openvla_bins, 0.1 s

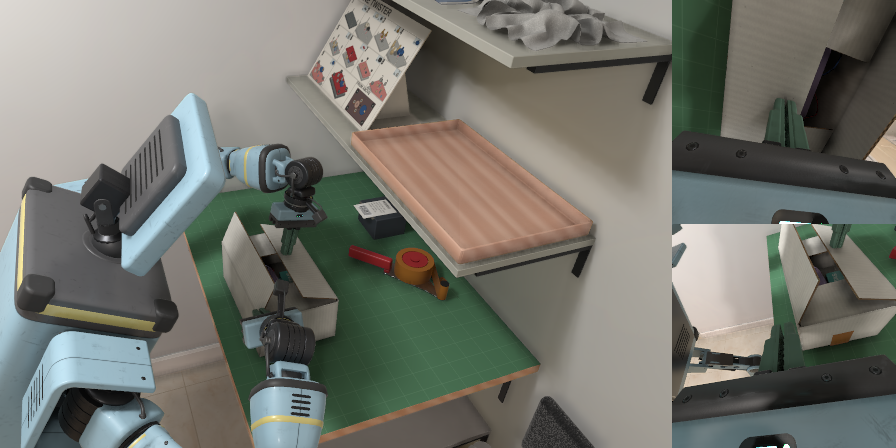R -157 187 1161, -37 -10 92, 92 -17 35, 3. L -124 64 1415, -23 89 39, -84 2 -54, 2. Base. Camera 1861, 7 -81 -58

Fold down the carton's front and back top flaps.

128 126 130 127 128 128 15 128 128 128 128 128 128 14 128 128 128
